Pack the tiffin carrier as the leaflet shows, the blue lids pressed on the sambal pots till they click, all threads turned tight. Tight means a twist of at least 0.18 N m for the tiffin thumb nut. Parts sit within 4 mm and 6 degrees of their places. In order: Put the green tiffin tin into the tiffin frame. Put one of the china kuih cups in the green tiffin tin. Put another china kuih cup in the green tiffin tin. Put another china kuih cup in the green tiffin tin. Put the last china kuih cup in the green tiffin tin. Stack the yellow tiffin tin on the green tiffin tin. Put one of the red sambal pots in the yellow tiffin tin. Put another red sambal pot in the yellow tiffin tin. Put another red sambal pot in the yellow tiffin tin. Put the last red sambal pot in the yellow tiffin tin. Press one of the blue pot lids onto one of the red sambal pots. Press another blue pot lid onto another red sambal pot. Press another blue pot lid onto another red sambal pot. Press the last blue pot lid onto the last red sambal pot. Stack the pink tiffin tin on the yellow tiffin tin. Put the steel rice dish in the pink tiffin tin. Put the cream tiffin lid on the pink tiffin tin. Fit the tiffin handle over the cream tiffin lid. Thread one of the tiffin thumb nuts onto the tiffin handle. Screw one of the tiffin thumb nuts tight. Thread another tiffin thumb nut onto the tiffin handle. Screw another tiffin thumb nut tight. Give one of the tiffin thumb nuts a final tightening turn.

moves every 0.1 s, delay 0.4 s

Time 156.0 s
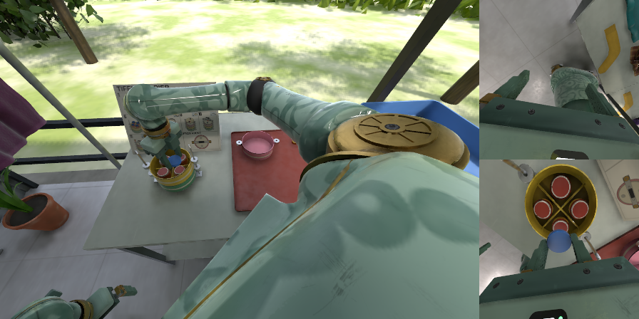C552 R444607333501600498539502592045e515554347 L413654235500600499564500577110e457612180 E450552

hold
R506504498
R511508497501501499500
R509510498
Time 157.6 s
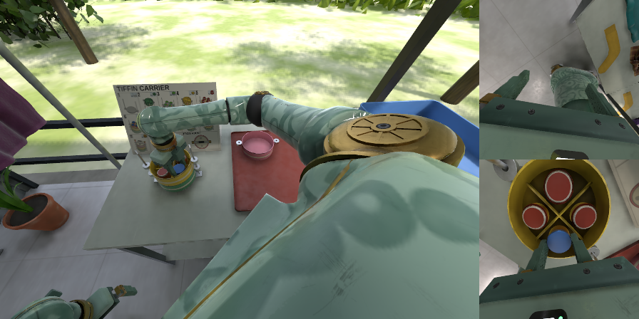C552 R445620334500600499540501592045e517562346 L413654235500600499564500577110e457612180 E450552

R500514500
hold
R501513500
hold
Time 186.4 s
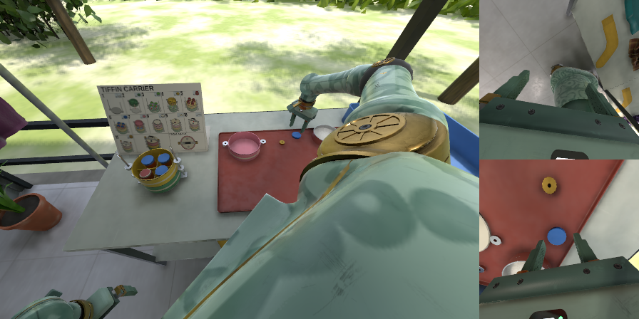C552 R572630403499600499435500576055e582540341 L412654235500600499564500577110e455612180 E450552

hold
hold
R501508500
R500516499
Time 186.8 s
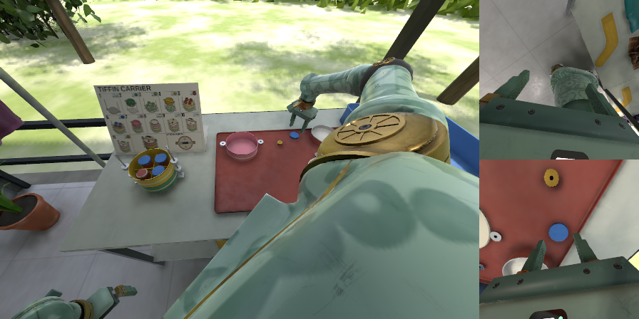C552 R572630403499600499435500576055e584540341 L413654235500600499564500577110e457612180 E450552

R500520499
R502519499
R501517499500500501500
R500514499
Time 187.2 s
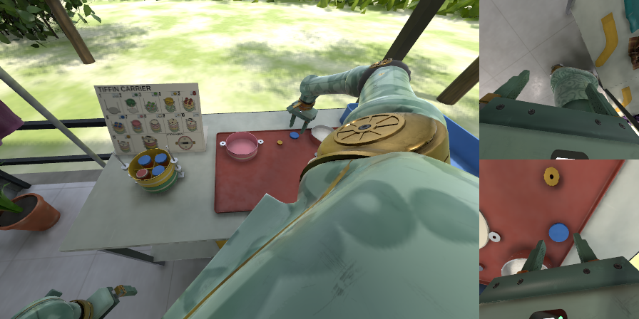C552 R573632403499600499435500576055e583541341 L413654235500600499564500577110e457612180 E450552

R500508500
hold
hold
R499500499500500500481
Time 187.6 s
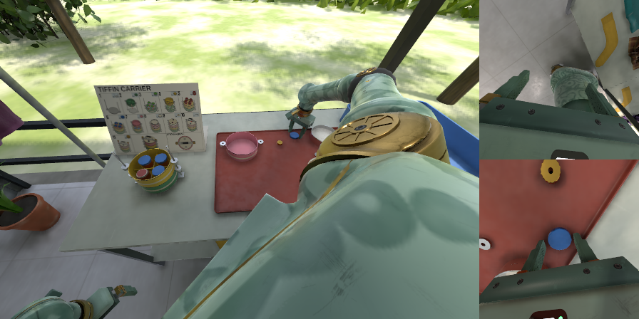C552 R573640403498600499435500576055e580546343 L413654235500600499564500577110e457612180 E450552

hold
hold
hold
hold
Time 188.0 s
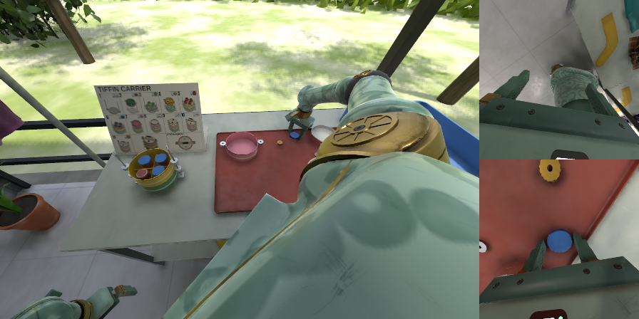C552 R573642403498600499435500576055e579547343 L413654235500600499564500577110e457612180 E450552

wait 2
R498489499
R495478497
R487471492500500499500
R478469487
R469471484
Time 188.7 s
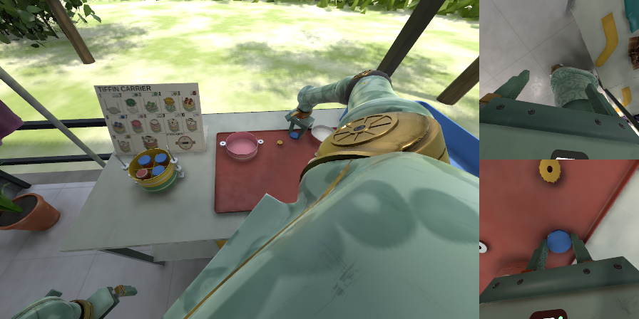C552 R572641403498600499435500576045e579547343 L413654235500600499564500577110e457612180 E450552

R463474481
R458477479
R456478478
R455479477
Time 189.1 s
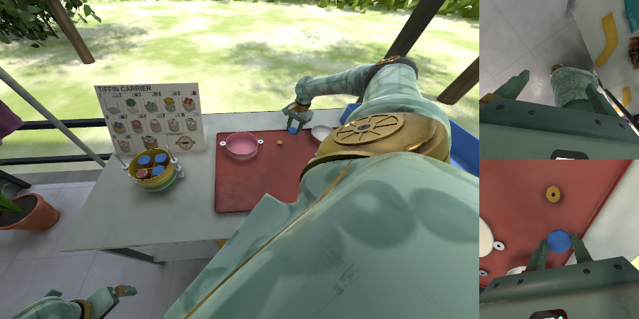C552 R566629399500600499435500576045e585539340 L413654235500600499564500577110e457612180 E450552

R454480477
R454481477
R454482477
R454482477
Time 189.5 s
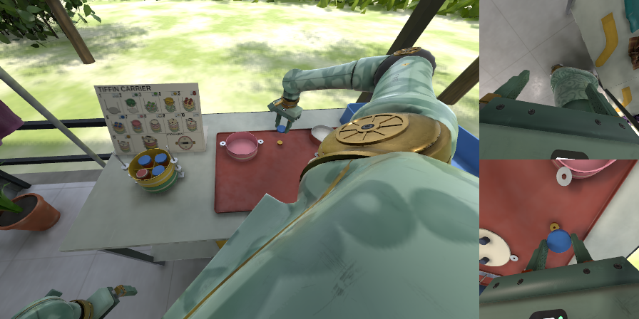C552 R548620390500600499435501576045e588535338 L413654235500600499564500577110e457612180 E450552

R453482477
R454482476500500500500
R454482476
R454483477e472507514
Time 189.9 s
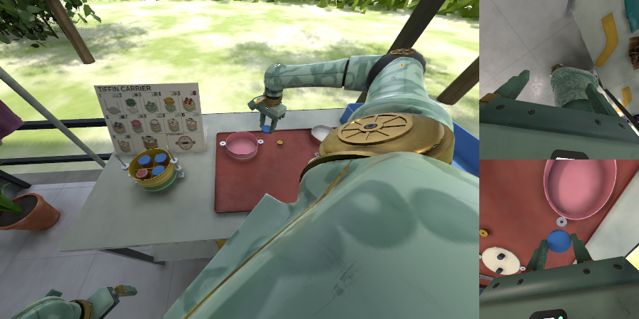C552 R528611380500600499435501576045e586536340 L413654235500600499564500577110e457612180 E450552

R453483477
R454482477
R454483476
R454483477
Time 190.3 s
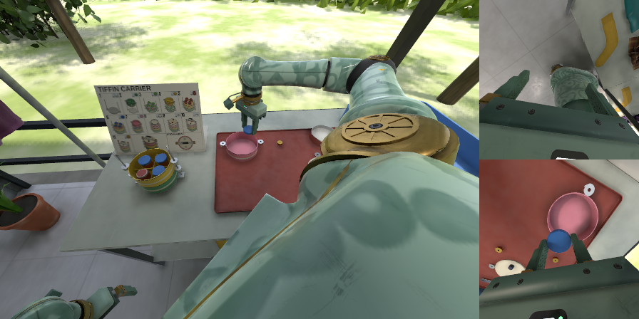C552 R508604370500600499435501576045e577540345 L413654235500600499564500577110e457612180 E450552

R454484477
R454484476
R454484476
R454484476
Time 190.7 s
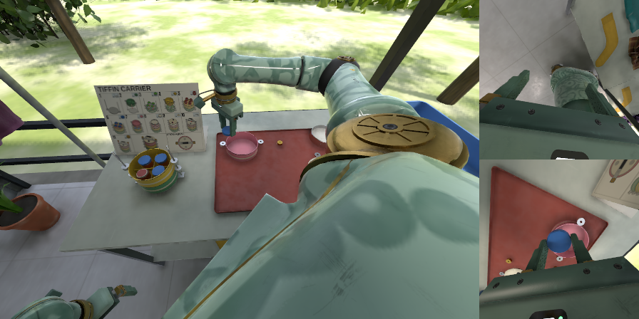C552 R488596361500600499435501576045e562543351 L413654235500600499564500577110e457612180 E450552

R453484476
R453485476
R453486476
R453487476
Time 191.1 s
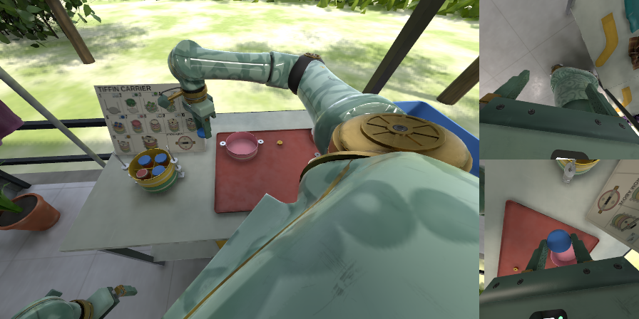C552 R468590351501600499435501576045e543542354 L413654235500600499564500577110e457612180 E450552

R454489477
R457492479
R462498481
R468507483
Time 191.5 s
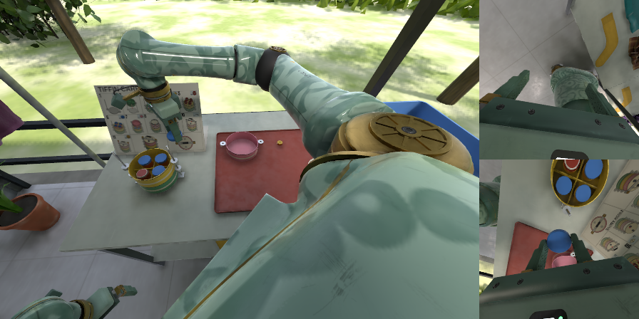C552 R448583340501600499435501576045e521538352 L413654235500600499564500577110e457612180 E450552

R474515487
R483519492
R491518496
R497512499500500500500
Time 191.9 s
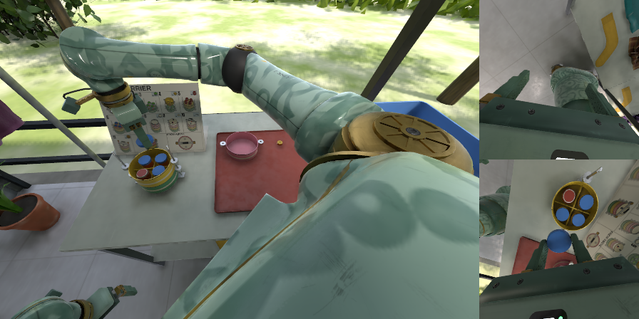C552 R430581332501600499435501576045e502535345 L413654235500600499564500577110e457612180 E450552

hold
hold
hold
B502502500
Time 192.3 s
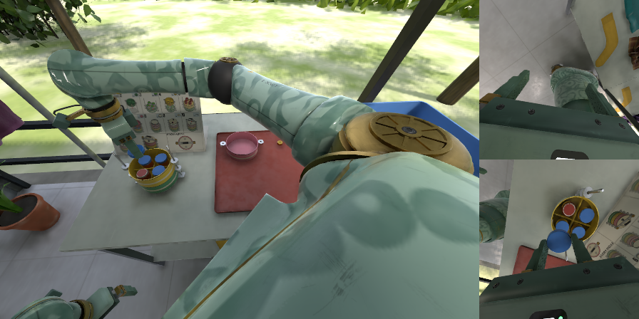C552 R423589328501600499435501576045e495539340 L413654235500600499564500577110e457612180 E450552

B507506500
R500500499 B513512500
B518517500
B520518501
B518517501
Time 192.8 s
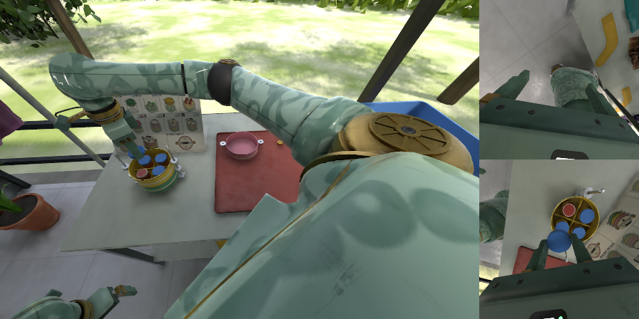C552 R423589328501600499435501576045e494540339 L413654235500600499564500577110e457612180 E450552

B514513500
B507507500
hold
hold
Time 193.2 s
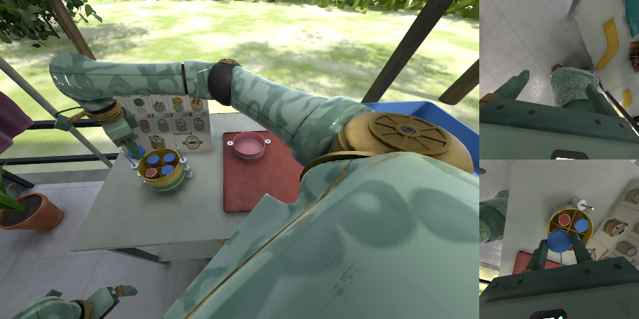C552 R424589328501600499435501576045e495540339 L413654235500600499564500577110e457612180 E450552

hold
hold
R505504506
R510508510
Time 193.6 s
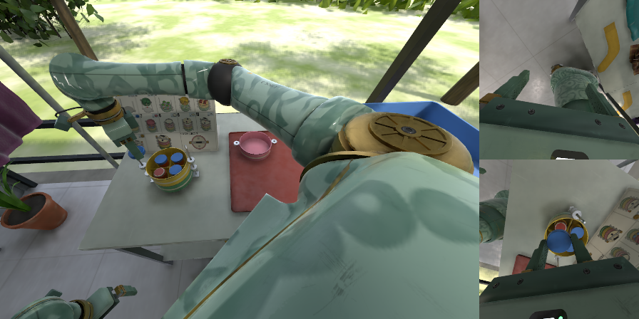C552 R424589328501600499435502576045e495540339 L413654235500600499564500577110e457612180 E450552

R508513508
R503517503
R500522500
R500527500
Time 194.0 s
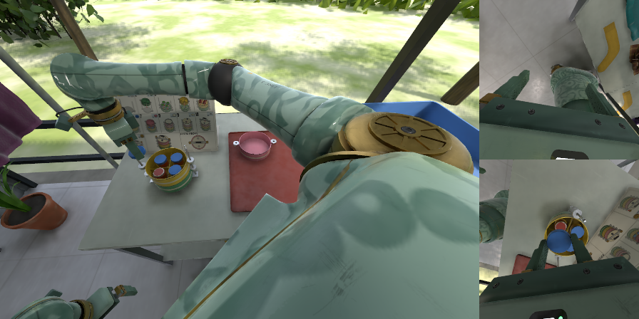C552 R424590329501600499435501576045e496541340 L413654235500600499564500577110e457612180 E450552

R500532500
R500535500500500501500
R500533500
R500528500
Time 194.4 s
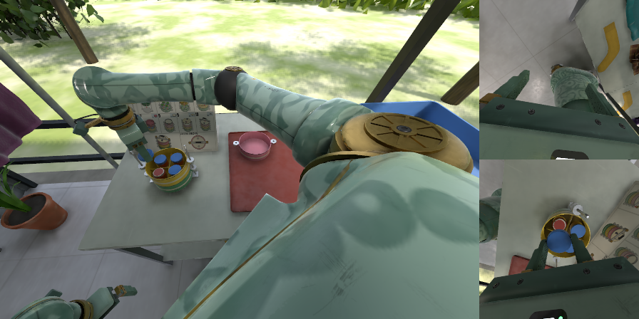C552 R426597331501600499435502576045e498545341 L413654235500600499564500577110e457612180 E450552

R500522500
R500517499
R501511499
R501506500
